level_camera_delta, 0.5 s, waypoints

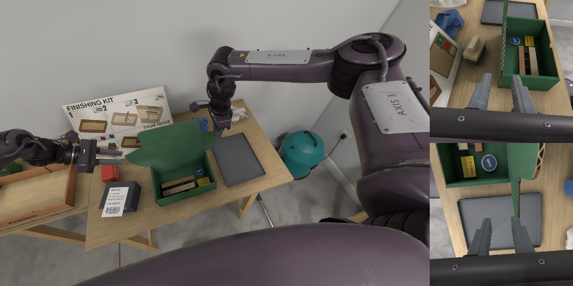R 9 533 430, -6 100 -3, -32 0 95, 27. L -358 563 334, 78 57 26, 32 0 -95, 28. Camera 1566, 0 81 58, 100 0 0

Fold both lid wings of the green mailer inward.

R496491528500500503500 L499500500500500500500
